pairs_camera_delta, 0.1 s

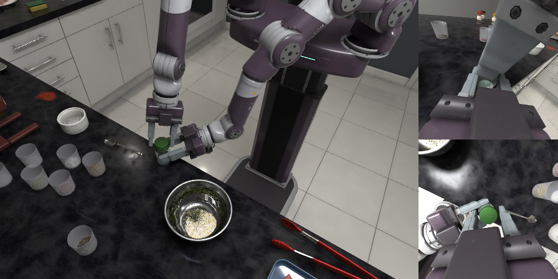R -138 4 777, -18 82 54, -97 -5 -25, 49. L -141 38 818, -94 35 -2, -28 -71 65, 42. Camera 670, 3 -68 -73

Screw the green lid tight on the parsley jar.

R: position x=+1 y=+2 z=+2 rotation rx=+5.2 ry=-5.2 rz=-7.2 | L: position x=+0 y=+0 z=+0 grip=-10
